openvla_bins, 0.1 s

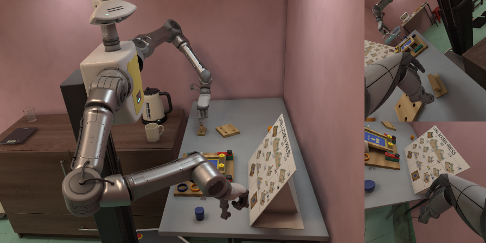R 170 303 1070, 11 89 45, 75 -37 54, 17, tips 16 27 122, 17 75 123, 7 47 80, -11 43 71. L 116 -10 1850, 10 89 45, 22 -46 86, 48, tips 11 -7 134, 16 -95 136, 7 -47 81, -11 -43 72. Base. Camera 922, -11 -89 -45

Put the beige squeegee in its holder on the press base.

128 128 128 128 128 128 42 128 128 128 128 128 128 128 128 128 128 128 128 126 132 128 128 128 127 108 128 126 128 128 130 128 128 128 128 128 128 128 128 128 128
